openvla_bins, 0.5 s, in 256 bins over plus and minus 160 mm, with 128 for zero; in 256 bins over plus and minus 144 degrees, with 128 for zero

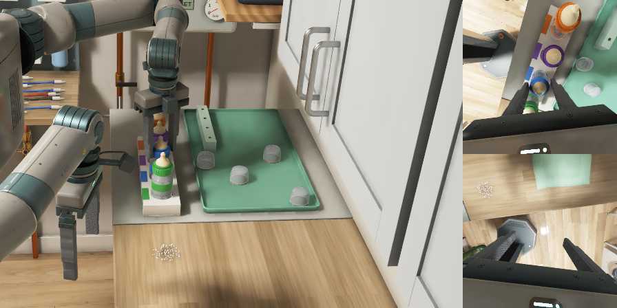R -279 178 1375, -8 86 51, -12 50 -86, 128. L -178 -13 1848, -8 86 51, 79 -26 56, 58. Base. Camera 1052, 8 -86 -51

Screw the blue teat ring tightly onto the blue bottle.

128 128 128 128 128 128 255 128 128 128 128 128 128 77 128 128 128
